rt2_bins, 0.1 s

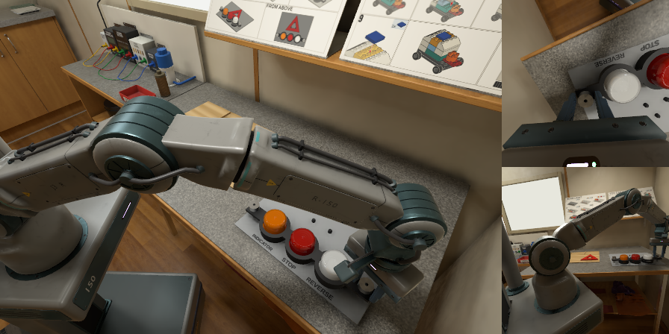R 743 -68 832, 0 0 -100, -56 83 0, 35. Base. Camera 558 -289 1355, -7 73 -68, 100 5 -5

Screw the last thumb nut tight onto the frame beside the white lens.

0 128 128 128 129 128 171 173 128 128 128
